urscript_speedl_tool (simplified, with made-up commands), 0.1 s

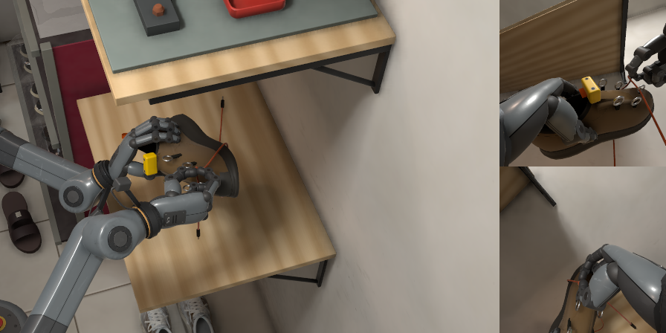R -22 1237 891, 22 21 95, 97 2 -23, 0, tips 18 37 107, 24 49 109, 6 45 63, -14 43 56. L -79 1323 995, 100 -1 5, 3 92 -39, 58, tips 18 -9 124, 27 -82 125, 6 -86 125, -16 -88 121. Camera 1558, 4 81 59, 100 -5 0

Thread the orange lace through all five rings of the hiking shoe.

right: speedl(in_tool([0.000, 0.000, 0.000, 0.00, 0.00, 0.00]), a=5)
right: rq_move(255)
right: set_thumb([-0.005, -0.049, 0.014])
right: set_index([0.000, 0.063, 0.023])
right: set_middle([0.000, -0.006, 0.030])
right: set_ring([-0.002, -0.004, 0.020])
left: speedl(in_tool([0.000, 0.000, 0.000, 0.00, 0.00, 0.00]), a=5)
left: rq_move(142)
left: set_thumb([0.000, 0.000, 0.000])
left: set_index([0.000, 0.000, 0.000])
left: set_middle([0.000, 0.000, 0.000])
left: set_ring([0.000, 0.000, 0.000])
